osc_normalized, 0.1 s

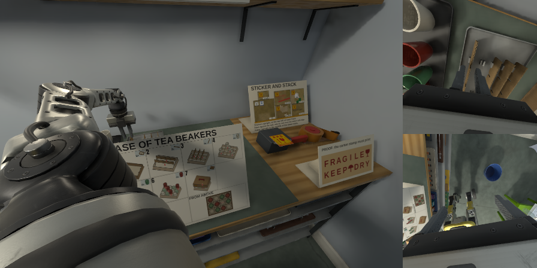R 358 -186 398, 0 0 -100, 0 -100 0, 110. L 164 762 78, 0 0 -100, 94 -34 0, 22. Base. Head 52 36. Camera 94 69 523, 49 63 -59, 79 -61 0

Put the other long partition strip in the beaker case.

[0.000, 0.000, 0.000, 0.000, 0.000, 0.000, -1.00, -0.012, -0.032, -0.012, 0.000, 0.000, 0.000, 0.59, 0.000, 0.000, 0.000, 0.000, 0.000]
